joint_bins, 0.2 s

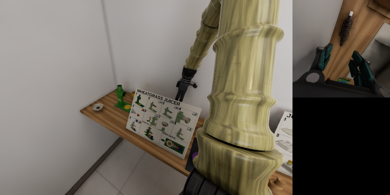R joints 160 23 -45 112 9 -36 -82, 491 -683 159, 10 5 -99, -43 90 0, 59. Torso joints 650. Base. Head -39 34. Camera 119 -58 636, 64 -52 -56, -63 -78 0

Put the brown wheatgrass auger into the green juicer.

122 136 131 129 127 138 128 135 128 128 128 128 128 128
